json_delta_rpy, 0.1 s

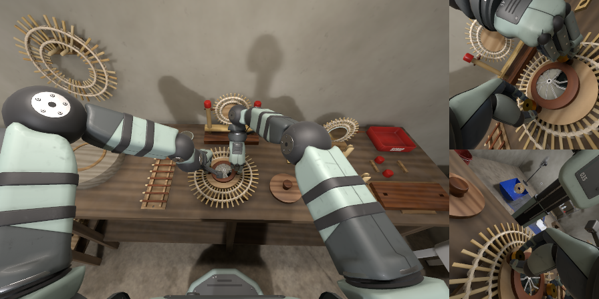R 506 -54 82, 0 0 -100, -100 7 0, 11, tips 14 23 104, 13 54 105, 5 38 53, -8 36 47. L 510 63 78, -1 0 -100, -98 21 1, 10, tips 12 -23 105, 14 -55 105, 5 -37 53, -8 -36 47. Base. Head 0 50. Camera 134 0 648, 63 0 -77, 0 -100 0

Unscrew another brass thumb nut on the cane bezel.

{"right": {"index": {"index_x": 0.6, "index_y": 1.0, "index_z": 0.9}}, "left": {"thumb": {"thumb_x": -0.1, "thumb_y": 1.4, "thumb_z": 0.0}, "index": {"index_x": -0.1, "index_y": -2.1, "index_z": 0.2}}}
